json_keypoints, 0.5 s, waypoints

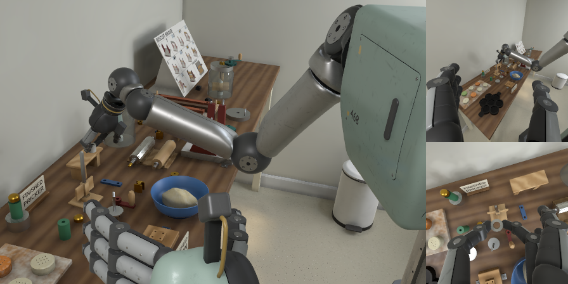R 648 -499 202, 42 -25 -87, -52 -85 0, 14, tips 0 -17 144, 23 78 145, 0 15 145, -23 79 145. L 439 224 504, 29 -95 -13, -95 -27 -11, 126, tips 0 76 145, 23 -74 147, 0 -74 147, -23 -74 147. Base. Camera 438 580 792, -10 -88 -47, -100 8 6
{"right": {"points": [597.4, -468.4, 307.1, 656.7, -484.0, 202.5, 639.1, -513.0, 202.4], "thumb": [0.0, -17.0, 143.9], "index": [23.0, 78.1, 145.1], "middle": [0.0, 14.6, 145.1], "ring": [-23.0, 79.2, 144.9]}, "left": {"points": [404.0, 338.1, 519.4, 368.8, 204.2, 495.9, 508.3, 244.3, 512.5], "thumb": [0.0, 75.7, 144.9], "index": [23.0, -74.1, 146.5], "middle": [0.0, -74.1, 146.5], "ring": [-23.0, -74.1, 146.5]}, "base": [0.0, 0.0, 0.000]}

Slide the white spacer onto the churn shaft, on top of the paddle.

{"right": {"points": [629.2, -481.1, 297.9, 685.5, -510.2, 195.5, 675.1, -527.3, 196.6], "thumb": [0.0, 3.2, 134.7], "index": [23.0, 78.0, 145.2], "middle": [0.0, -14.1, 130.3], "ring": [-23.0, 78.9, 145.1]}, "left": {"points": [404.4, 337.9, 519.2, 369.2, 204.0, 495.7, 508.7, 244.0, 512.4]}, "base": [0.1, 0.2, 0.000]}
